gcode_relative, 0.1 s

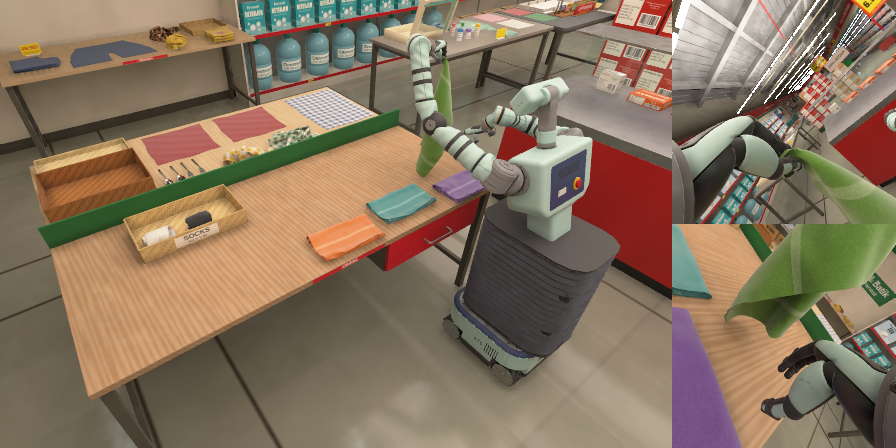R 491 -63 891, 5 2 -100, 92 39 5, 40, tips 12 13 104, 18 66 105, 3 66 105. L 599 80 1284, 13 -57 -81, -18 79 -59, 0, tips 17 -32 105, 18 -43 106, 4 -33 103. Base. Camera -516 1408 1814, 62 -45 -64, -58 -81 0

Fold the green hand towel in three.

T2 G91 G1 X-0.6 Y-2.4 Z-0.2 A-0.4 B-0.2 C-2.0 S0.0
